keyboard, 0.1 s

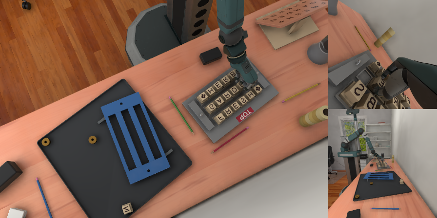R 297 1042 361, -2 99 -16, 66 -11 -75, 12, tips 15 27 124, 15 65 125, 7 44 70. Base. Camera 1849, 0 97 24, 100 0 0

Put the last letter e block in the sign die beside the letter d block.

> w1 e1 x12
